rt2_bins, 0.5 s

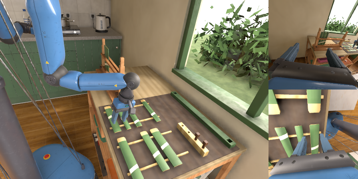R 178 -440 64, -10 19 -98, -84 50 18, 47. L 527 418 294, 54 -83 -14, -84 -55 0, 94. Base. Camera -319 -737 589, 78 35 -52, 45 -89 7

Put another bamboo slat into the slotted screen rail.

0 107 119 129 147 79 95 127 128 128 128 128 128 128 0 128 128 128
